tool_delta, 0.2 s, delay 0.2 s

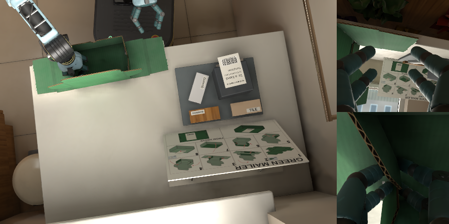R -338 1315 314, 1 100 -7, 98 1 19, 0, tips 18 -2 130, 19 13 128, -19 8 129, -19 -6 128. L -69 1275 465, 14 59 -79, 95 13 27, 46, tips 19 31 131, 19 -31 131, -19 -31 131, -19 31 131. Base. Camera 2134, 0 99 12, 100 0 0

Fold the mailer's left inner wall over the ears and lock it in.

R502502511499500501500t502511496i500483492m500488495r500511495 L561532534501479519499t500500500i500500500m500500500r500500500 B500500500
